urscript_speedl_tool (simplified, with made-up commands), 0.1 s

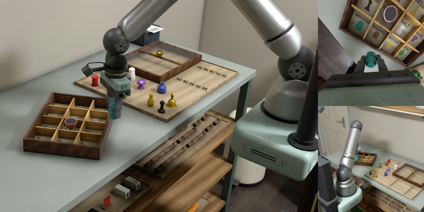R -75 736 1320, 1 100 0, -51 0 86, 33. Camera 834, 4 47 88, 100 -8 0

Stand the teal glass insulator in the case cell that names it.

speedl(in_tool([0.216, -0.060, 0.007, 0.01, -0.04, -0.23]), a=5)
rq_move(255)
